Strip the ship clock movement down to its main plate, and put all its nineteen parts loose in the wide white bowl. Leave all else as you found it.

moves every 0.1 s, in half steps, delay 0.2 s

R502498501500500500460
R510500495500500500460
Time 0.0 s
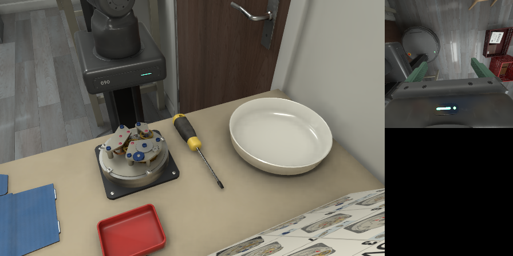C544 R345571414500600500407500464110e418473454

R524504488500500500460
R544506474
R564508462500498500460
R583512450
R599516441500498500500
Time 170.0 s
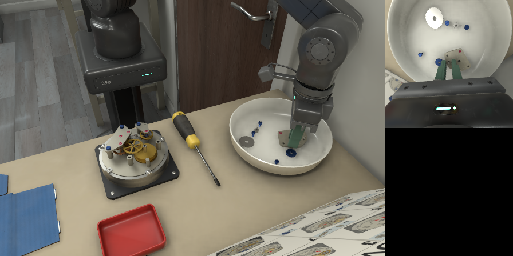C544 R555617363500600500529500596013e506507422

R453428493500512500500
R415440487500518500500
R387464483500524500500
R374486482500530500500
R368498482500532500500
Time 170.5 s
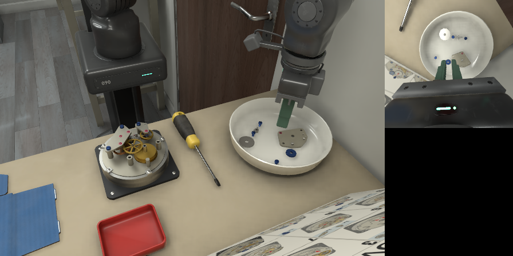C544 R543601361500600500538500592013e496497425

R366500481500532500500
R367498480500532500500
R368498480500530500500
R368498480499530502500
R368500482499532502500
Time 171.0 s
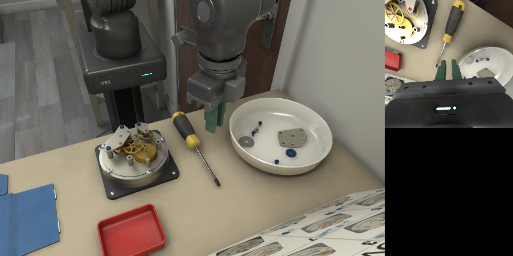C544 R508601355501600500564499577013e478488424

R370498481499532502500
R374498482502530501500
R387502483500528500500
R405506485499526502500
R433512492499518502500
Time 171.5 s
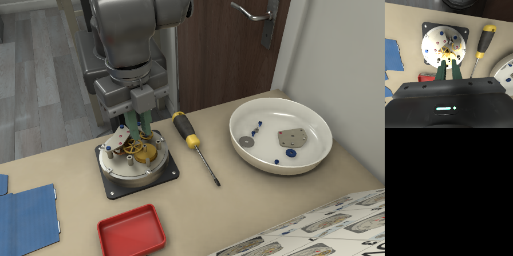C544 R473601350501600501583499556013e463484421

R459516495499510502500
R481512499
hold
hold
hold
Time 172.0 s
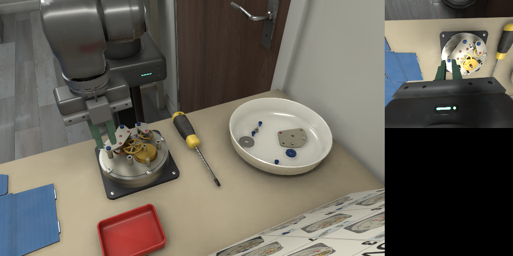C544 R460604348500600500589500546013e456485418

hold
hold
R502498501
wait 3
R501506503
R501514503
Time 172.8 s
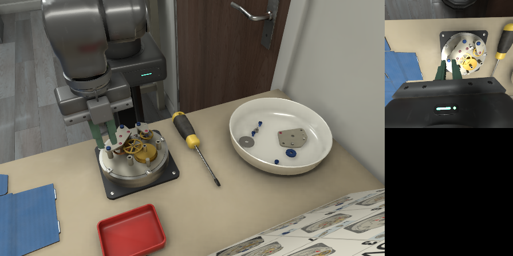C544 R460604348500600500589500546013e457485418

R501516503
R499512502
R499506504
hold
hold
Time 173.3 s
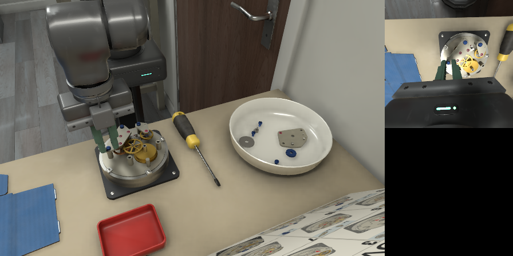C544 R460607348500600500589500546013e457486416

R500498500500500500487
hold
hold
hold
hold
hold
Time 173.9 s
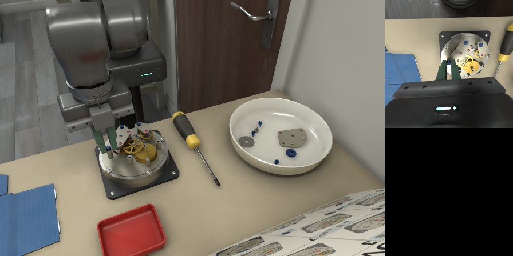C544 R460607348500600500589500546008e457486416

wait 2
R501498503500454500500
R501498503500406500500
R501498503500388500500
R501498503501388498500
R501498503501388498500
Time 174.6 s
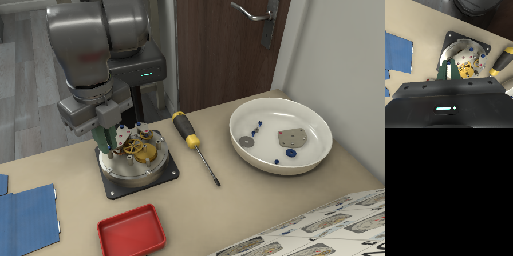C544 R460607348500600500561500580008e457486416

R501498503500388500500
R501498503500388500500
R501498503500386500500
R501498503500386500500
R501498503500388500500
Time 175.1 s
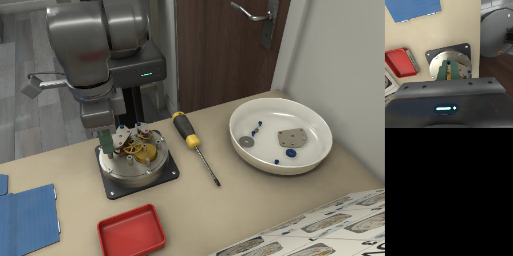C544 R460607348500600500461500592008e457486416

R501498503500388500500
R501498503501388498500
R501498503501388498500
R501498503500388500500
R501498503500388500500
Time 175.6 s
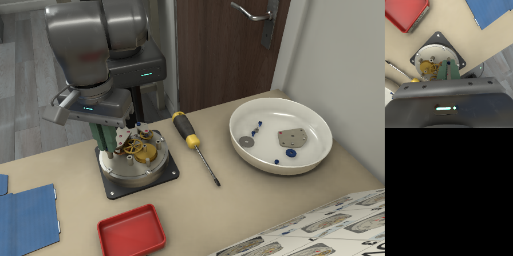C544 R460607348500600500401500512008e457486416

R501498503500386500500
R501498503500386500500
R501498503500388500500
R501498503500388500500
R501498503500388500500
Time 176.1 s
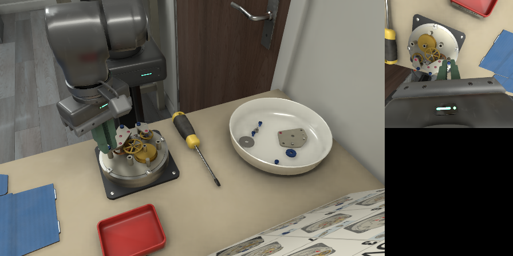C544 R460607348500600500441500419008e457486416

R501498503500388500500
R501498503500388500500
R501498503500386500500
R501498503501386498500
R501498503501388498500
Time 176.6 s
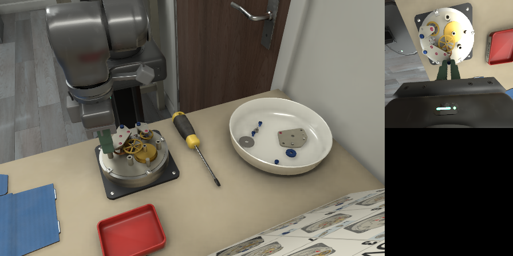C544 R460607348499600500541500409008e457486416

R501498503500388500500
R501498503498388499500
R501498503500396500510
R501498503500434500506
R501498503501476498500
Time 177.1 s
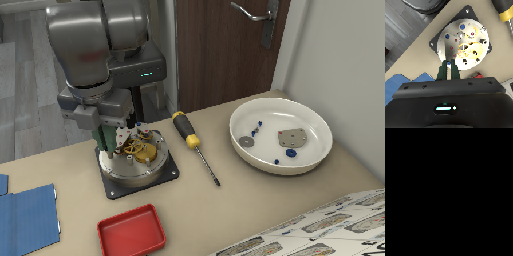C544 R460607348500600500599500490008e457486416

hold
hold
hold
R499498502500508500500
R499496502500548500500
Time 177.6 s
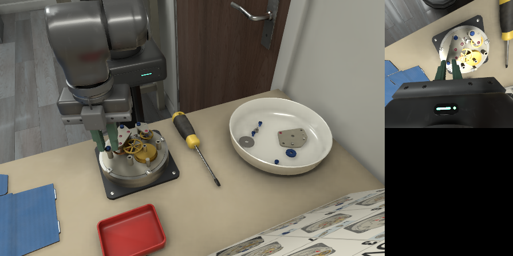C544 R460607348500600500600500509014e457486416

R499494502500590500500
R499496502500610500500
R499498502499614502500
R499500502499614502500
R501498503500614500500
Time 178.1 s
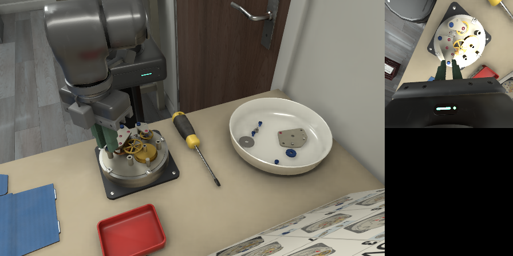C544 R460606348500600500584500446014e457486416

R499498502500614500500
R499498502500614500500
R499500502500614500500
R499500502500614500500
R499498502500612500500
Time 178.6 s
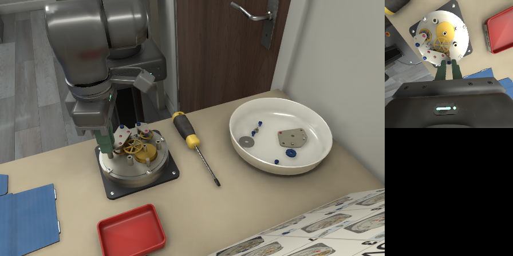C544 R460606348500600500493500400014e457486416

R501498503500612500500
R501498503500614500500
R499500502500614500500
R499498502500614500500
R499498502500614500500
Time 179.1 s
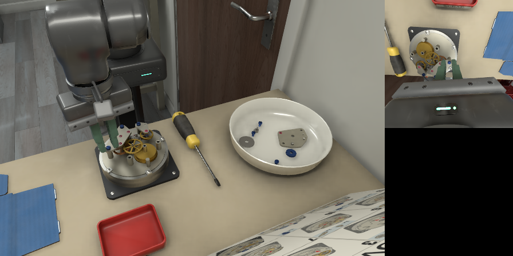C544 R460606348500600500410500457014e457486417

R499498502500614500500
R499500502500614500500
R499500502500614500500
R501498503500614500500
R501498503500614500500
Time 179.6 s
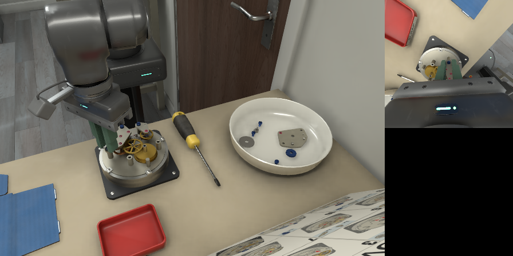C544 R460607348500600500419500559014e457486416

R499498502500614500500
R499498502500614500500
R499498502500614500500
R499502502499614502500
R499504502499606502486
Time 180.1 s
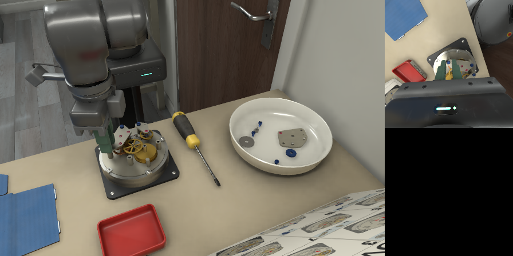C544 R460606348500600501512499599014e457486416

R501502503498566499500
R499498502498524499500
R499498502
hold
hold
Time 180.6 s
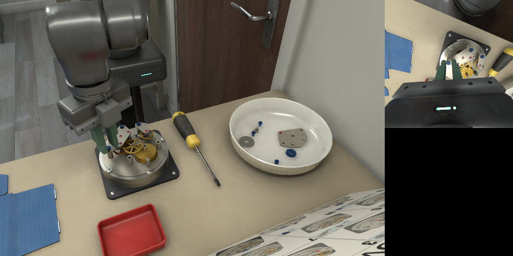C544 R460607348500600500568500574008e457486416

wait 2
R501500503500452500500
R501500503500404500500
R501500503500388500500
R501500503500386500500
R501500503503384499500
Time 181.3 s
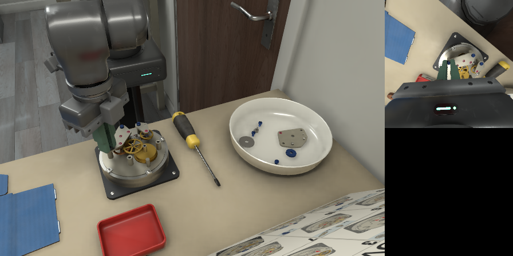C544 R460607348500600500539501592007e457486416

R501500503503384499500
R501500503500386500500
R501500503500386500500
R501500503500386500500
R501500503500386500500
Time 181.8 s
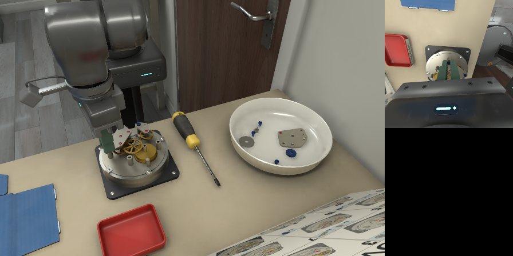C544 R460607348500600500438500579007e457486416

R500500504500386500500
R500500504500386500500
R500500504500386500500
R500500504502386501500
R500500504502386501500
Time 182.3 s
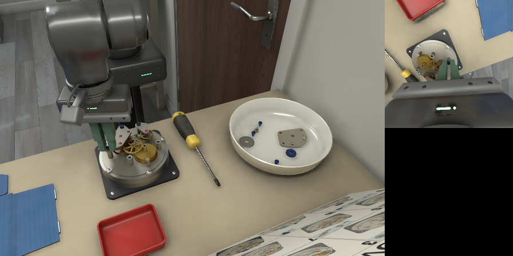C544 R460607348500600499401500484007e457486416

R500500504500386500500
R500500504500386500500
R500500504500386500500
R501500503502386501500
R499500502502386501500
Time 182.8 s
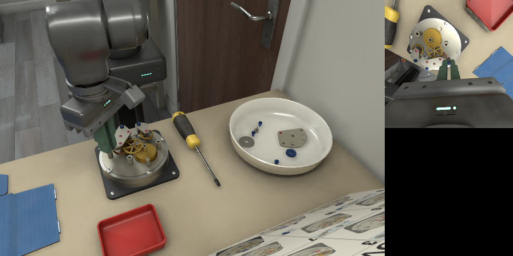C544 R460607348500600499466499406007e457486416

R499500502500386500500
R499500502500386500500
R499500502500386500500
R501500503500386500500
R501500503501386498500
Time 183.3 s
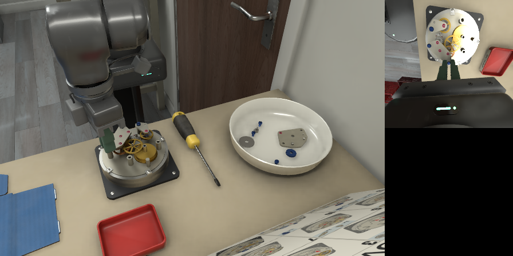C544 R460607348500600500566500425007e457486416

R501500503501394498510
R501500503498434499507
R501500503498476499500
hold
R500498500500508500500
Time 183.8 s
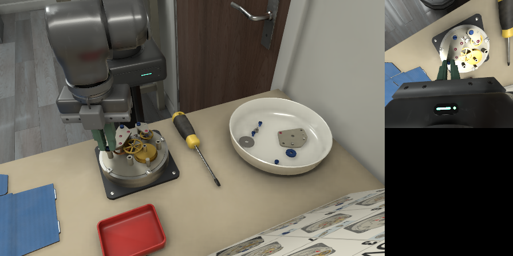C544 R460607348500600500600500508008e457486416

R499496502500548500500
R499494502500590500500
R499496502500610500500
R499498502500614500500
R499498502500614500500
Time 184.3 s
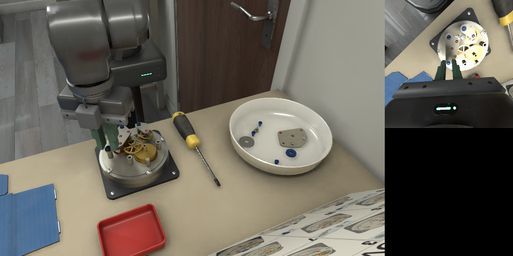C544 R460607348500600500597500475014e457486417

R499498502500614500500
R499498502500614500500
R499500502500614500500
R499500502500614500500
R499498502500614500500
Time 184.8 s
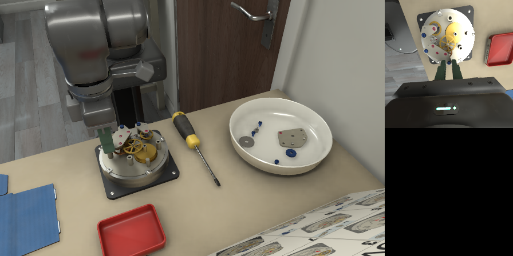C544 R460606348500600500525500403014e457486417

R499498502500614500500
R501498503500614500500
R501500503500614500500
R499498502500614500500
R499498502500614500500
